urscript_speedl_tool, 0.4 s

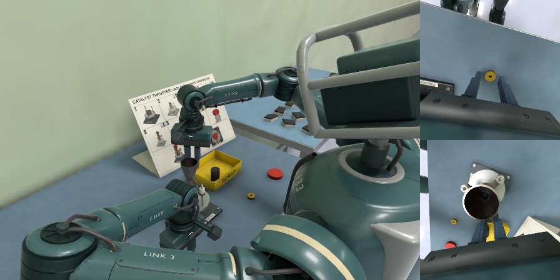R -52 513 744, 0 100 0, -99 0 17, 14. L -65 644 509, 0 100 0, -63 0 -78, 37. Base. Camera 672, 0 50 86, 100 0 0

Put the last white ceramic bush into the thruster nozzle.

speedl(in_tool([0.000, 0.001, 0.023, 0.00, 0.00, 0.00]), a=5) # right
rq_move(235) # right
speedl(in_tool([0.000, 0.000, 0.009, 0.00, 0.00, 0.00]), a=5) # left
rq_move(169) # left
set_base([0.000, 0.000, 0.000])
